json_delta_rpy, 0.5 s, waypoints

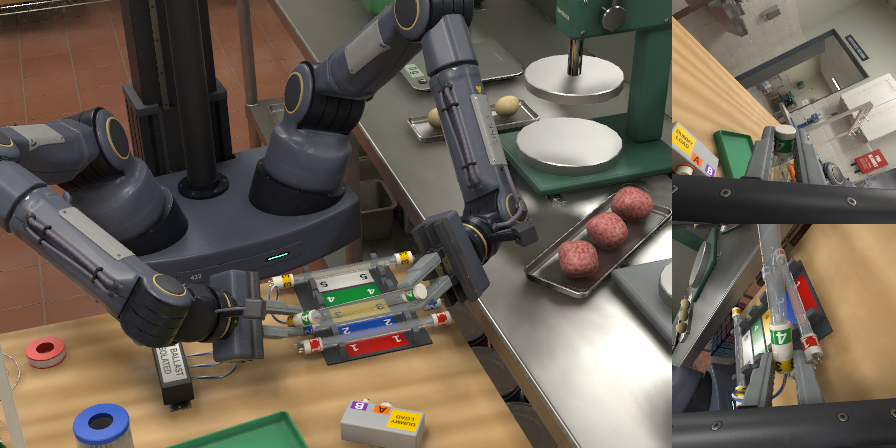R 506 -31 63, -25 82 -51, 67 -23 -71, 18. L 649 81 165, 57 -82 6, -44 -25 86, 17. Camera 1649 -396 949, -80 30 -52, 38 92 -4

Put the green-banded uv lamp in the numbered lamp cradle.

{"right": {"position": {"x": -10.0, "y": -6.6, "z": -5.4}, "rotation": {"roll": 1.0, "pitch": -0.3, "yaw": -0.8}, "grip": 0.00}, "left": {"position": {"x": -5.2, "y": -6.5, "z": -4.4}, "rotation": {"roll": -0.1, "pitch": 0.5, "yaw": -1.0}, "grip": 0.00}}
